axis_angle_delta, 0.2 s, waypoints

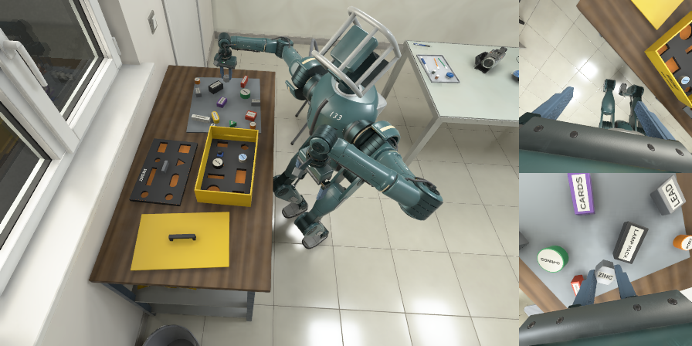R 226 -666 90, 0 -1 -100, 73 -68 0, 33. L 348 230 323, 0 0 -100, 0 -100 0, 110. Base. Camera 772 586 1107, -31 -48 -82, -87 49 4

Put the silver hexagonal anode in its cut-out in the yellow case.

right position: 1.3 5.2 1.1; rotation: 0.45 -0.01 0.89 1.1; gripper: 2.6
left position: 0.0 0.0 -0.1
base: 0.0 0.0 0.0
